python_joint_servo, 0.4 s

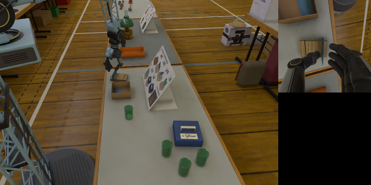R joints -19 73 13 90 -13 22 -108, 621 342 109, -12 9 -99, -79 59 15, 26, tips 0 -26 176, 30 23 179, 0 23 178, -30 23 178. Torso joints 813. Base. Camera 208 -919 893, 35 70 -62, 89 -46 -1
arm.servo_j([-0.327, 1.271, 0.220, 1.569, -0.220, 0.392, -1.891])
arm.gripper.move(0.026)
arm.move_thumb(0.000, -0.026, 0.176)
arm.move_index(0.030, 0.023, 0.179)
arm.move_middle(0.000, 0.023, 0.178)
arm.move_ring(-0.030, 0.023, 0.178)
torso.move(0.813)
base.move(0.000, 0.000, 0.000)

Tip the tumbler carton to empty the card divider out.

arm.servo_j([-0.303, 1.247, 0.210, 1.656, -0.192, 0.240, -1.840])
arm.gripper.move(0.031)
arm.move_thumb(0.000, -0.029, 0.176)
arm.move_index(0.030, 0.026, 0.179)
arm.move_middle(0.000, 0.026, 0.178)
arm.move_ring(-0.030, 0.026, 0.178)
